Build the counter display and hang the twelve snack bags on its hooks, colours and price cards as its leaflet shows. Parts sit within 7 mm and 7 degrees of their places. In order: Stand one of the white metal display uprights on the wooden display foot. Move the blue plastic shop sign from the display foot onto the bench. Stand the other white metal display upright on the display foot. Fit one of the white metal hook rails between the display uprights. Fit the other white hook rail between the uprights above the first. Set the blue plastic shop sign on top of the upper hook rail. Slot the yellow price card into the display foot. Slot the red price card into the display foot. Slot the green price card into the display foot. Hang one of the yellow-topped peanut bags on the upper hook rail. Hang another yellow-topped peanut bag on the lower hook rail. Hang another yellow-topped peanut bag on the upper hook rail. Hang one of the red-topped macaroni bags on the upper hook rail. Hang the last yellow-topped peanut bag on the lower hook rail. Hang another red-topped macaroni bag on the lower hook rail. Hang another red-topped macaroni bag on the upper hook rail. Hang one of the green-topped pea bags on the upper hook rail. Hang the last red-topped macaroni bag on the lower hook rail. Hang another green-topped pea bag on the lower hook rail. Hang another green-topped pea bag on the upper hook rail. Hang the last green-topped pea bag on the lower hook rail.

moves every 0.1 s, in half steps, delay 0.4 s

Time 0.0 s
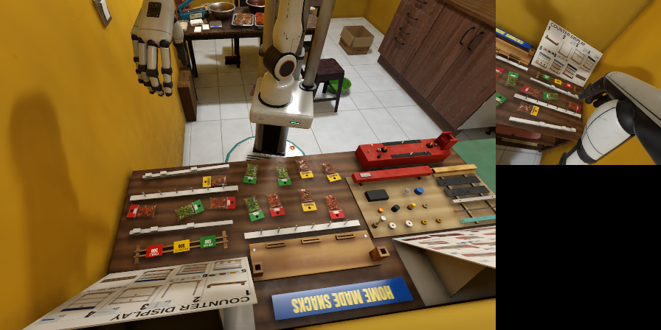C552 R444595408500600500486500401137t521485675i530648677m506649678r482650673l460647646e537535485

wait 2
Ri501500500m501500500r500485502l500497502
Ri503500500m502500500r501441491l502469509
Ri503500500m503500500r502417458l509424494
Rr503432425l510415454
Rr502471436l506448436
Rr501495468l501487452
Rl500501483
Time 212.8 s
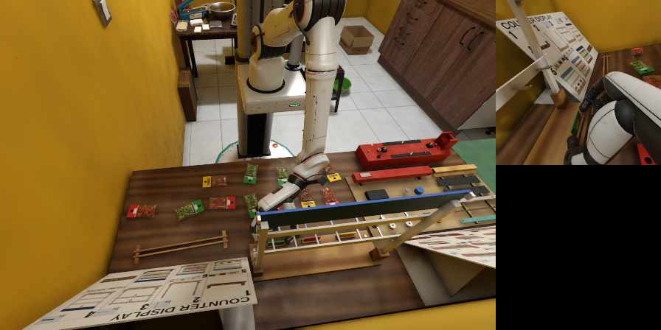C552 R524678308506563423401497490033t521529663i522604661m509562597r486558586l469557578e540548406

R582506590521502502500r500500503
R581508592524498503500
R579506593524496503500m500500501l501500501
R576504593521494502500
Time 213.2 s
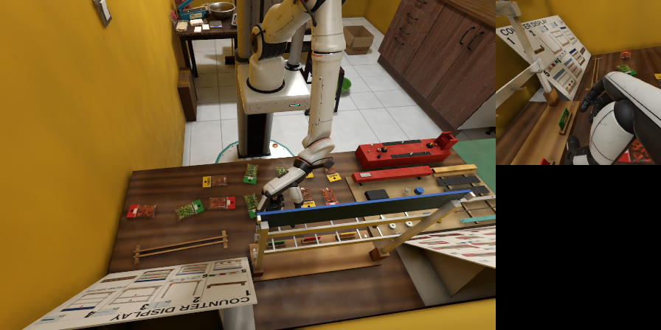C552 R528673319505566425400497491034t521528662i522605664m509562603r486557590l470555582e544540414

R578502594521492502500
R576502596523490501500
R575500594521488500500
R576498596521486500500
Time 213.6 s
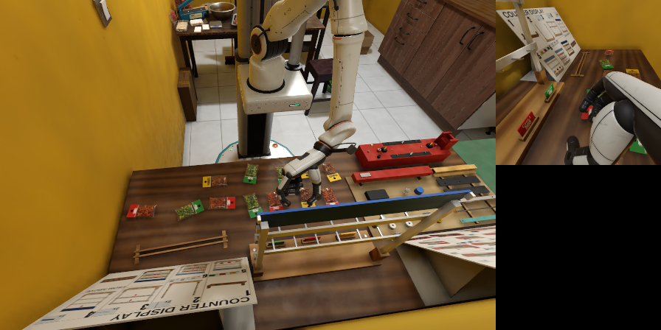C552 R548675343503578438401496491035t522528662i522605664m509562605r486557593l469555584e554535424

R578496594520486498500
R578496589519486497500
R567500571516488496500
R553506552513490496500
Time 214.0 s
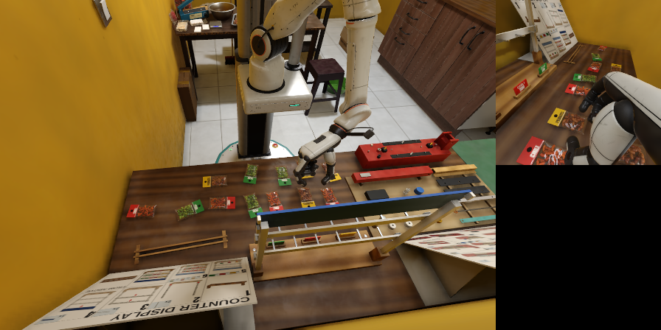C552 R565676365505586450401496483035t522528662i522605664m509562606r486557594l470555585e561531436

R531506528
hold
hold
hold
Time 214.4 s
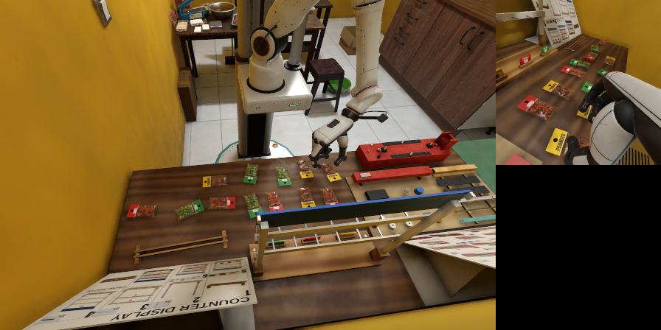C552 R579675383508591459403498475035t522528662i522605664m509562606r486557594l470555585e565528447

R497518500501498499500
R499536499
R499540499
R500534500500500497500
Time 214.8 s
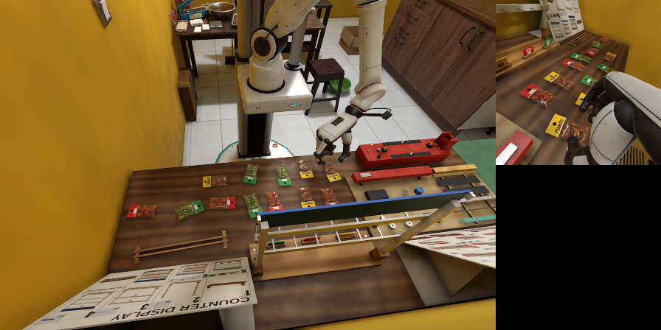C552 R585676388511593464404500472035t522528662i522605664m509562606r486557594l470555585e566528449

R499526501
R499516501
R499506501
hold
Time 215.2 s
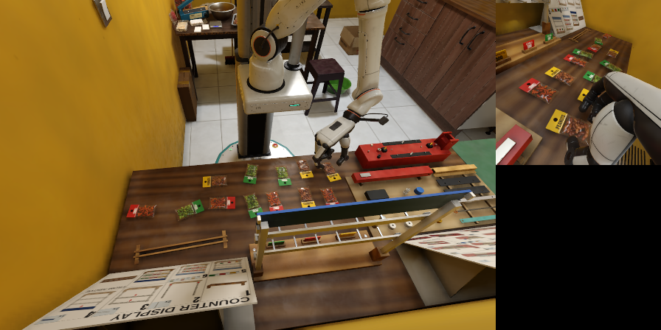C552 R585683388511593464404500471035t522528662i522605664m509562606r486557594l470555585e569532446

hold
R499506499t502505493i502496493
R499510499
R500510497i501496495
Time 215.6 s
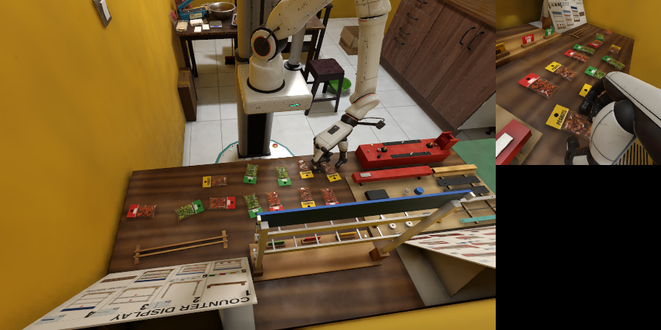C552 R585687388512593464404501471034t522528662i522605664m509562606r486557594l470555585e572534445

R500504497t500502499i500496499
R497502500i500495500
Rt500502500i500498500
Rt499500501i500499499m500500499l500500499
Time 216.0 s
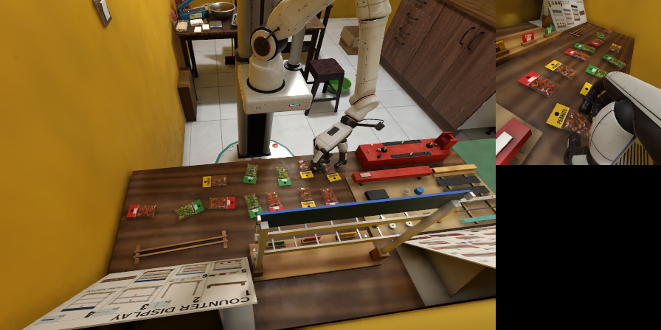C552 R585688387512593464404501471028t524532655i524601657m509562606r486557594l470555585e572535444

R499500501t499503501i500497498m500500496r500500497l500501497
R499494501t500505500i501495498m500499495r500500496l501501496
R499488501m500500495r500500496l501501496
R497480500t501505498i501495499m500500495r500500496l501501496
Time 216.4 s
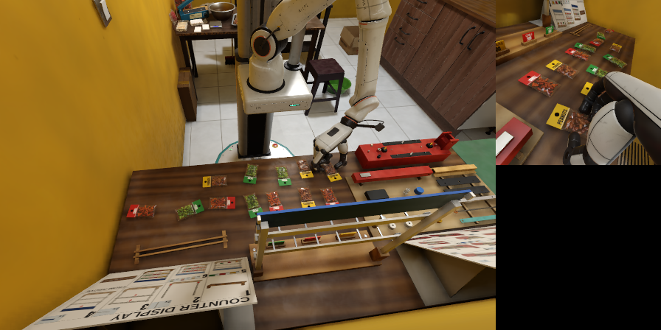C552 R585689387512593464404502471026t524533655i524598657m509562606r486557594l470555585e573536444

R496470498499500501500m500500496r500500496l501501497
R496452490494502500500m500500496r500501496l501501497
R495436477489504499500t500506497i500495500m500500496r500501496l500501497
R488430451477510502500m500500496r500501496l500501497
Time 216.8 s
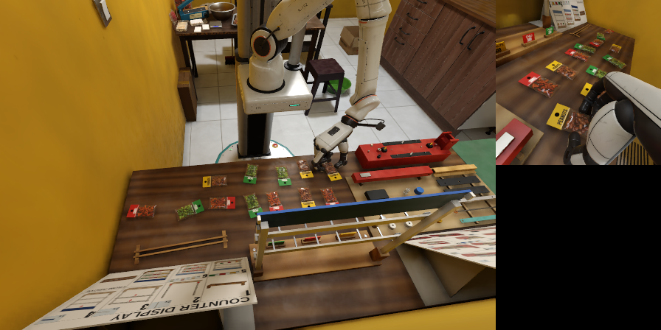C552 R585687387512593464404501471025t523533656i524597656m509562600r486557589l470557580e572535444

R484432428464514503500t501506497m500500496r500501496l500501497
R487434417456514502500t501507497i501494498m500501496l500501497
R488436416452512501500r499501497
R493436418449510498500m500502498r499502498
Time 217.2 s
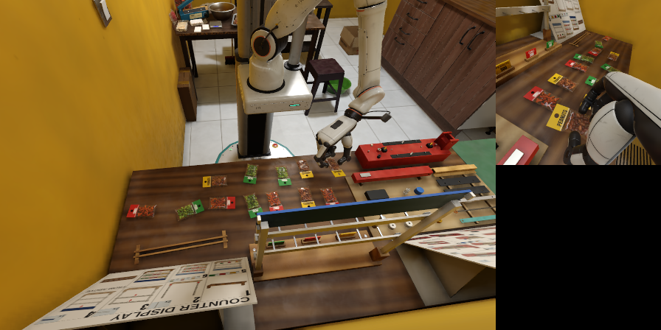C552 R584676383511590458404500473023t523534655i524595656m509562594r486558584l470558576e566530447

R497434416446506495500
R503436417445504493500
R508434417444500492500
R511434420445498490500
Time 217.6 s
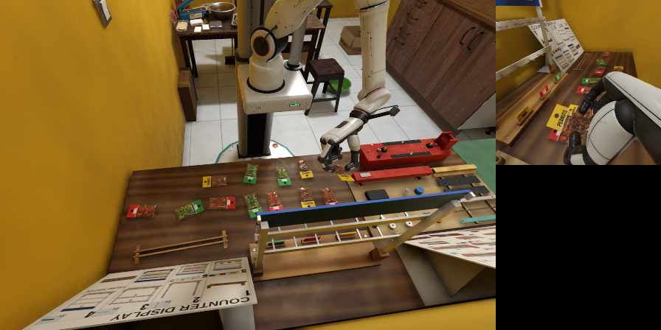C552 R582660364506573432402493484024t523534655i524595656m509563590r486559580l469559573e566530445

R514434420447494486500
R515438419448492485500
R514442417451492485500
R511458423464492487500
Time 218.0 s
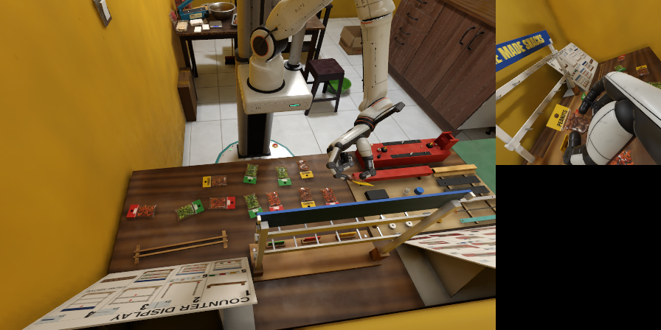C552 R584644344509541409401494488025t523534655i524595656m509564589r486560580l469559572e568535439

R506476435476494492500
R502490463
hold
hold
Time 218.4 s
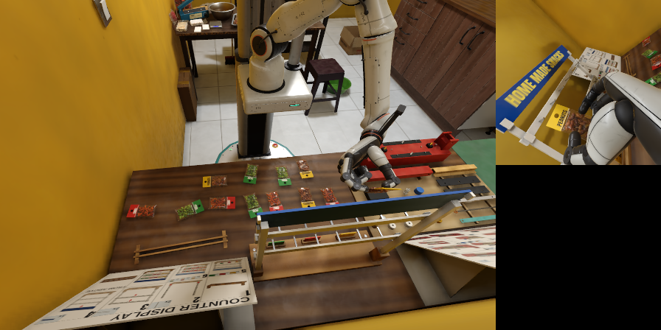C552 R588629325516506401401501484025t523534655i524595656m509564589r486560580l469559572e570542430

R497498503t501505498i500496499
Rt501504499i500498500m500499502r500500501l501500501
Rm500499504r500500502l501499502
Rm500499504r500499503l501499503
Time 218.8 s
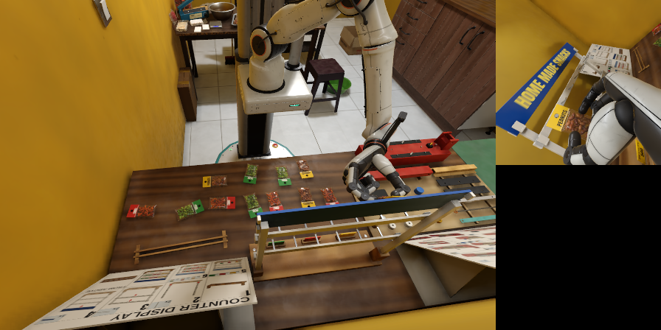C552 R589627319518498402402502482025t523534655i524595656m509564589r486560580l469559572e570546426

Rm500499503r500499503
hold
hold
R496500496499492493500
